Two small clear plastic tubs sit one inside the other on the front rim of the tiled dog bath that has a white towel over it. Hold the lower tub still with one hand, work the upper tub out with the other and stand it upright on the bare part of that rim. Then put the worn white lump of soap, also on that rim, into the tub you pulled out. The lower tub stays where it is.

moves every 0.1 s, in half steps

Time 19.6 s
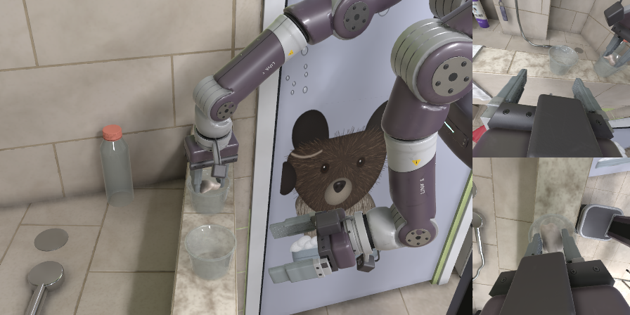C534 R491661456493597522594499535042e550571468 L519654403408538508509500600094e566564397

R502512504498500502504
R502504502498500502500
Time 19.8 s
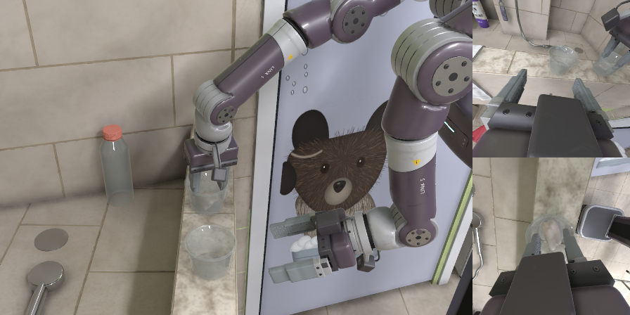C534 R491663456493597521594499535046e550572469 L519654403408538508509500600094e566564397

hold
hold
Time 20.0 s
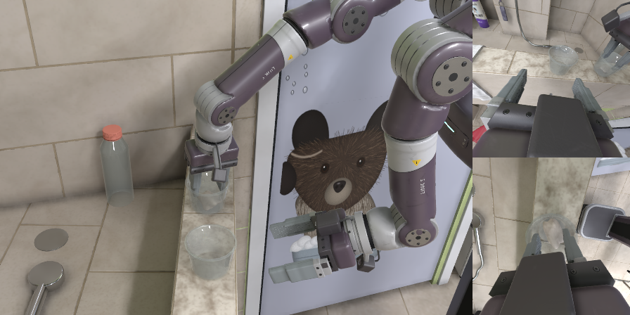C534 R491663456492597521594500535046e550572469 L519654403408538508509500600094e566564397

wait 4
R504498502
hold
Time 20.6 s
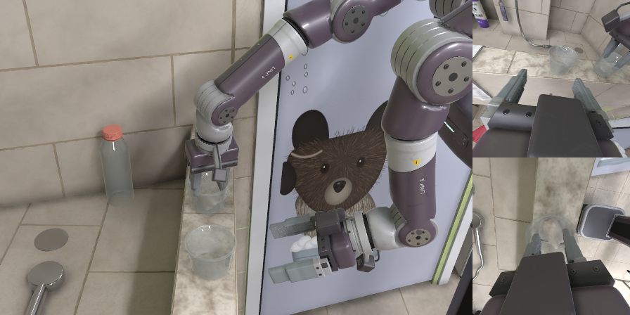C534 R491663456492597521594500535046e550572469 L519654403408538508509500600094e566564397

hold
hold
R504482500
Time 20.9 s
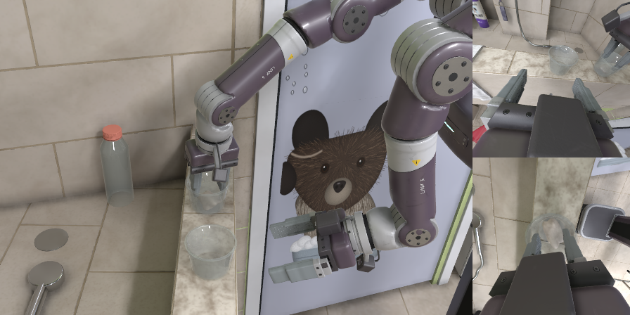C534 R491663456492597521594500535046e550572469 L519654403408538508509500600094e566564397

R504462500
R508440500502498500500
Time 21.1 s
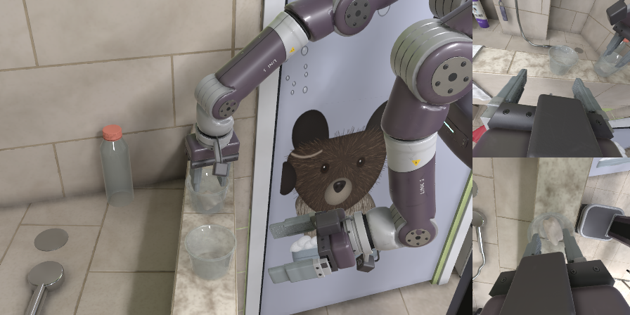C534 R491659456492597521594500535046e550569469 L519654403408538508509500600094e566564397

R514430504504496502500
R527438525510488506500
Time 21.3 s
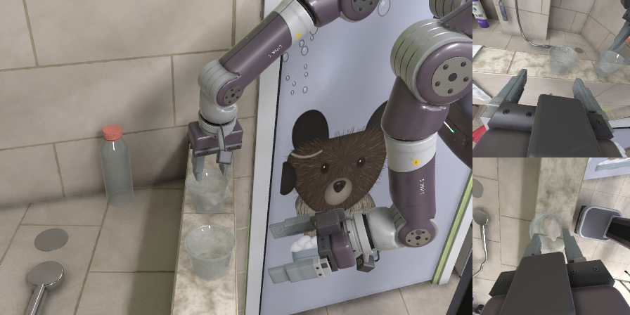C534 R493651456490597523593501538046e552562469 L519654403408538508509500600094e566564397

R541452549516480508540
R550464563520476510540
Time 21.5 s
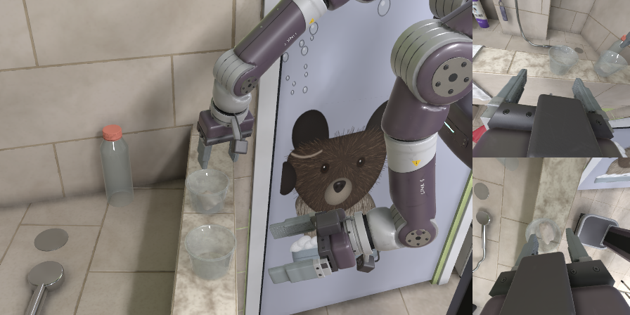C534 R497647462485595528589501545073e556554470 L519654403408538508509500600094e566564397

R550466565520474512537
R547470561520476510500
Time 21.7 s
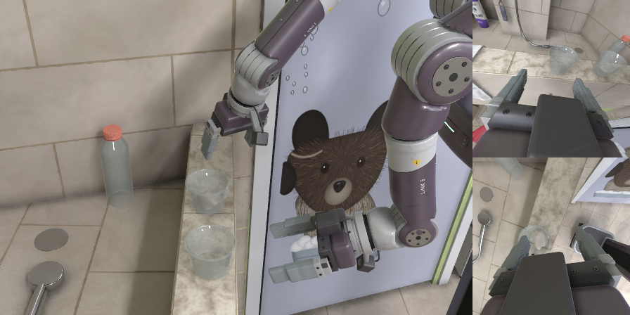C534 R502644468478592532585502553094e561547472 L519654403408538508509500600094e566564397

R543472553518478508500
R533478541514484508500
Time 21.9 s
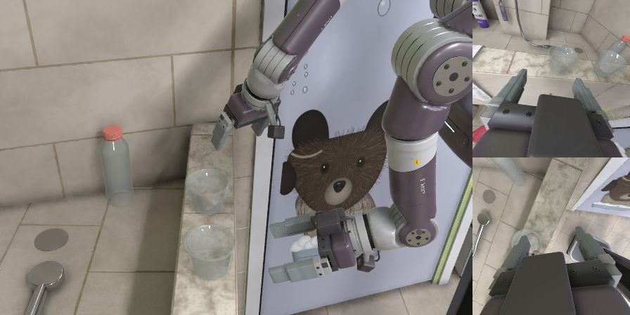C534 R506641474473589536580501560094e566543474 L519653403408538508509500600094e566564397

R523484529510490506500
R512492516506494502500
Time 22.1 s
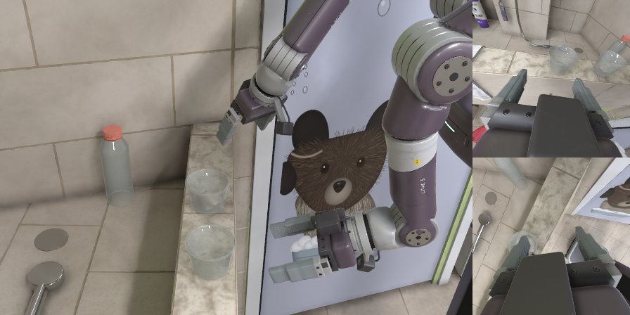C534 R508640476470588537578501562094e569540476 L519653403408538508509500600094e566564397

hold
Re476482487
